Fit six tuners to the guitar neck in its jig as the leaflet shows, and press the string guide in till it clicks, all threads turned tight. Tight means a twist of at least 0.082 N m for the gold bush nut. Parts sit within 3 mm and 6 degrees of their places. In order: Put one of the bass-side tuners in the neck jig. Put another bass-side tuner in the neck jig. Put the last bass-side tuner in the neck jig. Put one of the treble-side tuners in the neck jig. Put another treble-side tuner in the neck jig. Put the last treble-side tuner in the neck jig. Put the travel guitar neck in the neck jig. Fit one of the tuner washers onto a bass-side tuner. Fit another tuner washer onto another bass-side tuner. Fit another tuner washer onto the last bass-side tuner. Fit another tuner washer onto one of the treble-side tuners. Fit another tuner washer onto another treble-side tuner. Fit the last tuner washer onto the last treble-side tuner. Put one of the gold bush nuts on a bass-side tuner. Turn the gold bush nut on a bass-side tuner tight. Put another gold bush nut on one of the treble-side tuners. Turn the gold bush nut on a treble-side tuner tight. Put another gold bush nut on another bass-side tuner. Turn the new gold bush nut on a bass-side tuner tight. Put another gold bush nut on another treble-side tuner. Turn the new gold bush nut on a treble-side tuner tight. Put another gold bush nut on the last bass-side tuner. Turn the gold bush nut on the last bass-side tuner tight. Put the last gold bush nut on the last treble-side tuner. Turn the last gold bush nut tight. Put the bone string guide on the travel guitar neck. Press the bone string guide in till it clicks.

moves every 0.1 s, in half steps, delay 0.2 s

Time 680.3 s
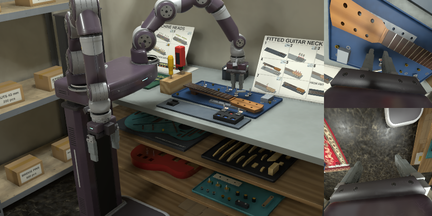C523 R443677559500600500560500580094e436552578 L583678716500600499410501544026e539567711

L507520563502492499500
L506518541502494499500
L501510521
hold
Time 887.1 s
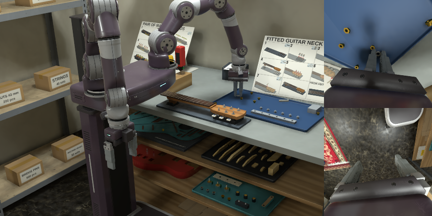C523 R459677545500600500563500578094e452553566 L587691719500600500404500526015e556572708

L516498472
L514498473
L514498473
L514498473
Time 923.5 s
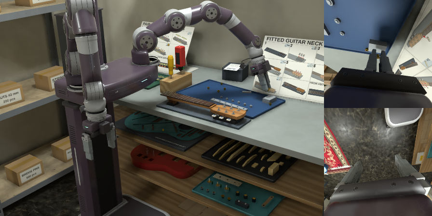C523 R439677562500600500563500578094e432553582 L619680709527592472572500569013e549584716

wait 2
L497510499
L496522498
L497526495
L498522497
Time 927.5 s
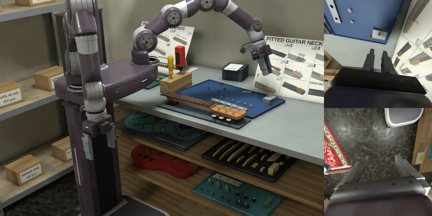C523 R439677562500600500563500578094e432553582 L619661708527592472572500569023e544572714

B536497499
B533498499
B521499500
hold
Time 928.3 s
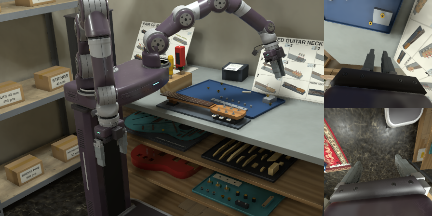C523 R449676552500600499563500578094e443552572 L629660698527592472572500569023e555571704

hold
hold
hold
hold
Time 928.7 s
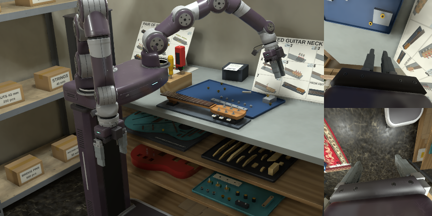C523 R450677551500600500563500578094e443553571 L631661696527592472573500569023e556572704

hold
L492498507503490510497
L481498516509478518500
L472500524513468525500
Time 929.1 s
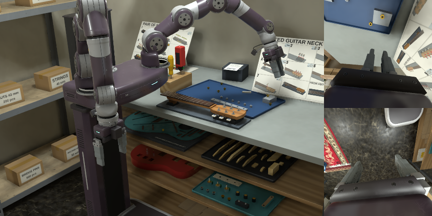C523 R450677551500600500563500578094e443553571 L630661697526592472572500569023e556572704

L467504527515460529500
L466524529516460527500
L470546527517464525500
L477564521514470520500
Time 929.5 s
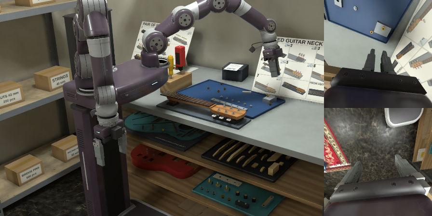C523 R450677551500600500563500578094e443553571 L624662702514598486552505585020e557573702

L483568515513476513500
L486556511510484508500
L488538507506490506500
L493518504
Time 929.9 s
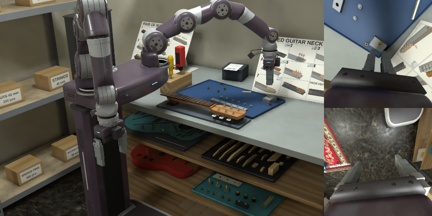C523 R450677551500600500563500578094e443553571 L620676706502600498533501594020e561582701

hold
hold
hold
hold
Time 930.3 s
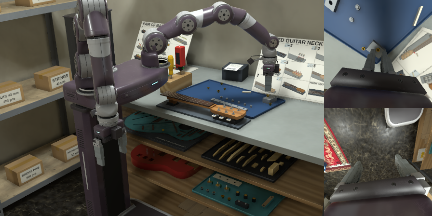C523 R450677551500600500563500578094e443553571 L619680707500600500530500595020e562584701

L496478498
L493458497
L490448492
L485450486
L485462486501500502500
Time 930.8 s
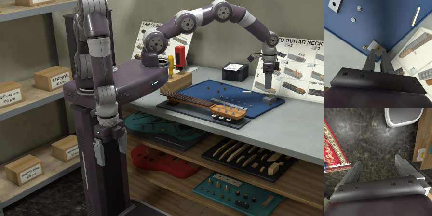C523 R450677551500600500563500578094e443553571 L619674706500600500530500595020e559578700

L489472490
L494484494
L497494499500500500500
hold
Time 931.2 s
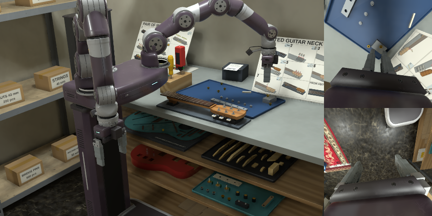C523 R450677551500600500563500578094e443553571 L617667704500600500530500595020e557573699

hold
L499498503500482500500
L502498503500460500500
L503498505500440500500
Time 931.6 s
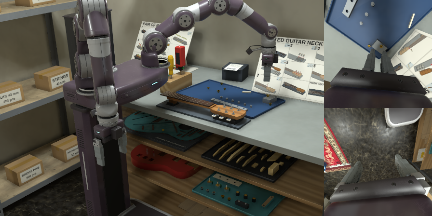C523 R450677551500600500563500578094e443553571 L617667704500600500528500596020e557573699

L505500509499428498500
L506510510499422498500
L505524509499424498500
L504538507500432500500
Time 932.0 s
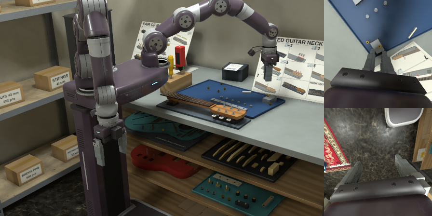C523 R450677551500600500563500578094e443553571 L618667705500600500482500598020e558576700

L504546507500444500500
L503542505499458498500
L500532504499472498500
L498514501501486497500
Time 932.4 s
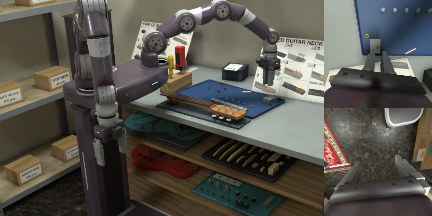C523 R450677551500600500563500578094e443553571 L619676707499600500439499579020e561583701

hold
L497496499500500500500
L498498501
hold
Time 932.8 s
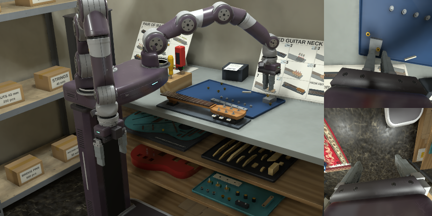C523 R450677551500600500563500578094e443553571 L619679707500600500432500573020e562584701

hold
L497512499
L497526499
L500528500499500498500
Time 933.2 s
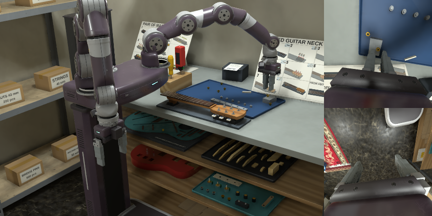C523 R450677551500600500563500578094e443553571 L620680707500600500432500573020e562585701

L500522500
L498516501
L496514500
L497508499
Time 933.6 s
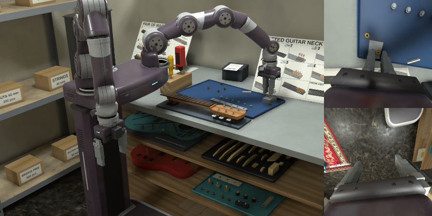C523 R450677551500600500563500578094e443553571 L620686707500600500432500573020e563589701

hold
L498498501
L498498501502500499488
hold
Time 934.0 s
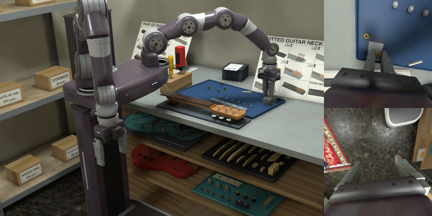C523 R450677551500600500563500578094e443553571 L620687707500600500432500573020e563590701

L497498499500500500500
hold
hold
L498496501500500500496
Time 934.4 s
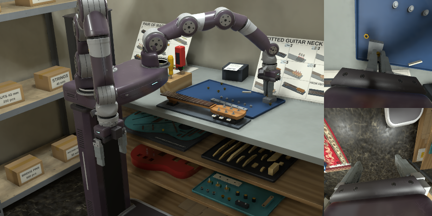C523 R450677551500600500563500578094e443553571 L620688707500600500432500573011e563590701

hold
L497498499
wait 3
L492474495500496500500
L484448489500486500500
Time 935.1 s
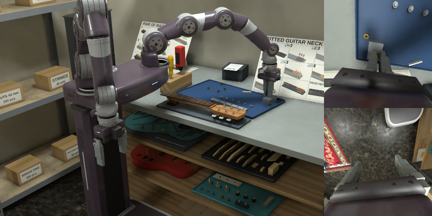C523 R450677551500600500563500578094e443553571 L620688707500600500432500573011e563590701

L461434470500466500500
L439434448500446500500
L423440434498434501500
L417450431498426504500
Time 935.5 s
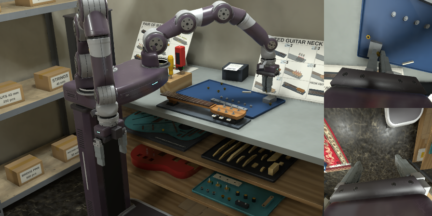C523 R450677551500600500563500578094e443553571 L614677703501600500420500559011e557575697

L415466427498422504500
L413480424499418503500
L409492421499416503500
L406496421498416501500
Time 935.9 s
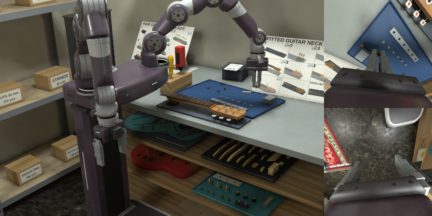C523 R450677551500600500563500578094e443553571 L597669687500600500400500508011e547560688

L410498423498418501500
L415500427499422503500
L429502440499436503500
L446506456498452501500
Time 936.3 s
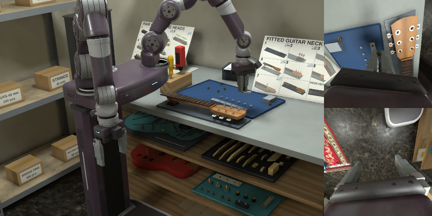C523 R450677551500600500563500578094e443553571 L578668671500600501414500449011e538553679

L466514474498468501500
L483524487498484501500
L494528494
L497526499
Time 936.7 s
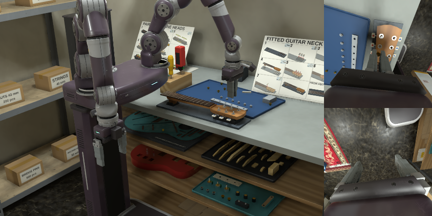C523 R450677551500600500563500578094e443553571 L568670663499600501434500425011e536553675

L498516501
hold
hold
hold
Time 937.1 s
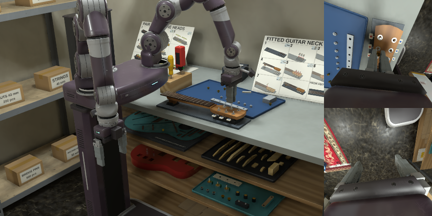C523 R450677551500600500563500578094e443553571 L568675662498600500435499424011e538556674

L500508500
L502518499
L502516499502500499500
L500512500
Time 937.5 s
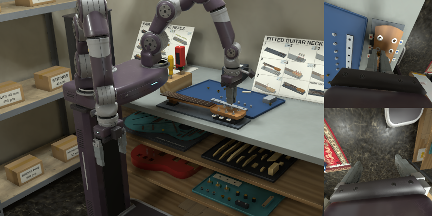C523 R450677551500600500563500578094e443553571 L568677662498600500435499424011e539557673

L498510501
L497514502
L496516505
L498516504498498501504
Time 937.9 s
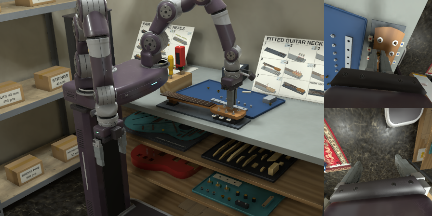C523 R450677551500600500563500578094e443553571 L568679662499600501435500424012e540559672

L498510501
L500508500500500500500
L501506502
hold
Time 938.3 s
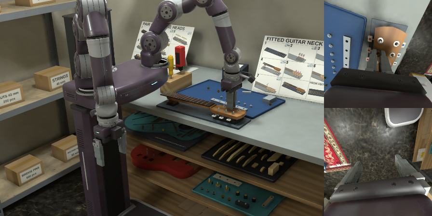C523 R450677551500600500563500578094e443553571 L568681662499600501436500424012e541561672

hold
hold
hold
L500500500500550500500
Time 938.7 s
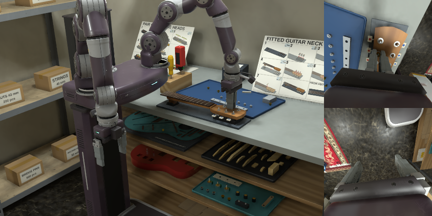C523 R450677551500600500563500578094e443553571 L568682662499600501435500424011e542561672

Re498500501 L500500500500598500500e507498496
L500500500498616501500
L500502500498618501500
L500500500498616501500
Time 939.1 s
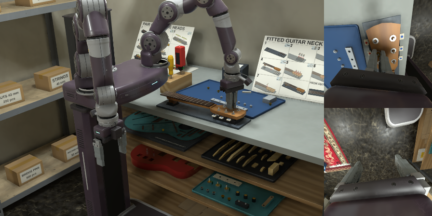C523 R450677551500600500563500578094e443553572 L568682662499600501404499471011e542560672

L500500500498616501500
L498500501498616501500
L498500501500618500500
L498500501500616500500
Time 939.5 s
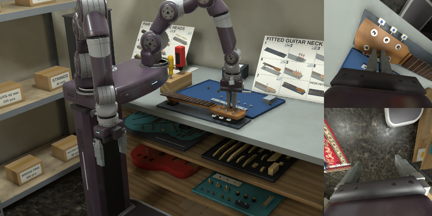C523 R450677551500600500563500578094e443553572 L568682662499600501417499555011e542560672

L498500501498618501500
L498500501499616503500
L498500501501616502500
L497500502500618500500
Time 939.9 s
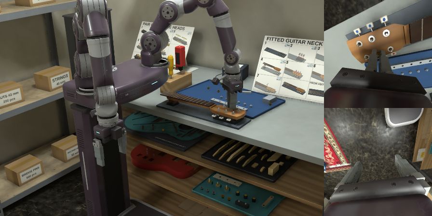C523 R450677551500600500563500578094e443553572 L568682662499600501489499599011e542561672

L497500502500616500500
L497500502500618500500
L498500501501618502500
L499498503501616502500
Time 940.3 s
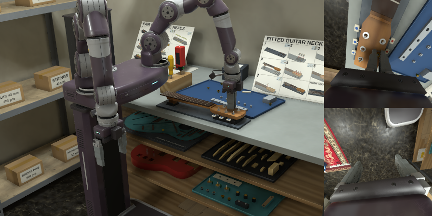C523 R450677551500600500563500578094e443553572 L568682662499600501570500571011e542560672

L499498503498616501500
L499498503498618501500
L499498503500618500500
L498498501500616500500
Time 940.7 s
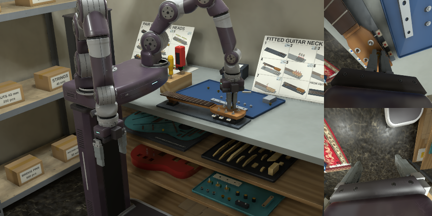C523 R450677551500600500563500578094e443553572 L568682662499600501600502491011e542561672

L498500501500616500500
L500500500500616500500
L501498502500616500500
L501498502498618501500
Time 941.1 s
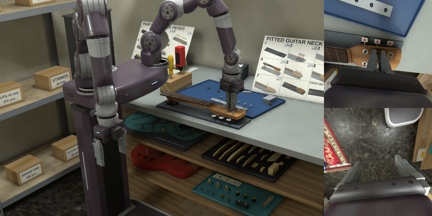C523 R450677551500600500563500578094e443553572 L568682662499600501558502418011e542561671

L499498503498608501500
L499498503500568500500
hold
L500498500
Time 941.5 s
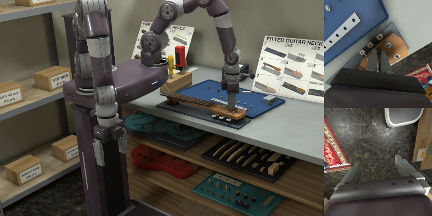C523 R450677551500600500563500578094e443553572 L568682662499600501488501401011e542561672

hold
hold
hold
L498500501498502501510
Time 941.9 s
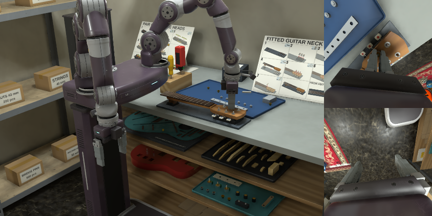C523 R450677551500600500563500578094e443553572 L568682662499600502487501401011e542561672

L498500501498502501507
hold
hold
L498498501499474498500
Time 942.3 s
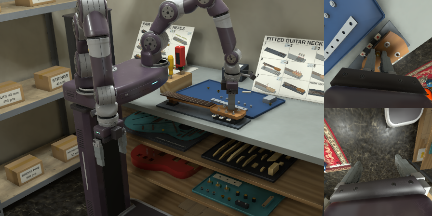C523 R450677551500600500563500578094e443553572 L568682662498600501486501401018e542561672

L498500501501428497500
L499500503499396498500
L499500503499386498500
L498498501500384500500
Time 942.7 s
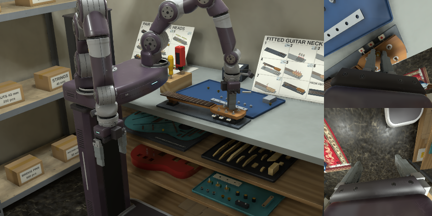C523 R450677551500600500563500578094e443553572 L568682662499600500532500405018e542561672

L498498501500384500500
L498498501500384500500
L498500501500384500500
L498498501500384500500
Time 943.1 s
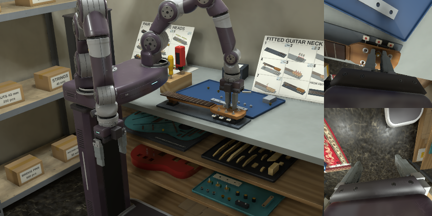C523 R450677551500600500563500578094e443553572 L568682662499600500593501463018e542561672

L498498501500384500500
L498498501500384500500
L498498501499384498500
L501498502499382498500
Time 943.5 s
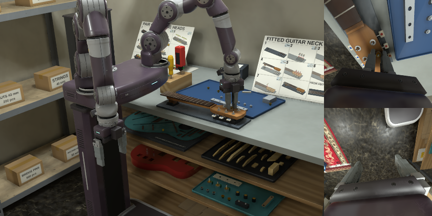C523 R450677551500600500563500578094e443553572 L568682662499600501588500548018e542561672

L499500503500384500500
L498500501498384501500
L498498501500384500500
L498498501500386500500
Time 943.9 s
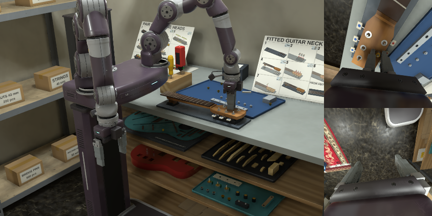C523 R450677551500600500563500578094e443553572 L568682662499600500519500598018e542561672

L500498500499384498500
L500498500499384498500
L498498501499384498500
L498498501500384500500
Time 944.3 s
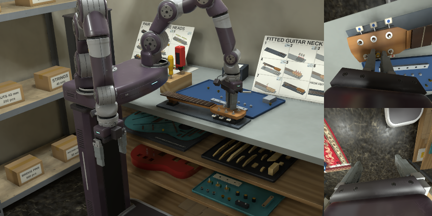C523 R450677551500600500563500578094e443553572 L568682662500600501438499578018e542561672

L498498501498384501500
L499500503499384498500
L499500503499384498500
L498498501500410500500
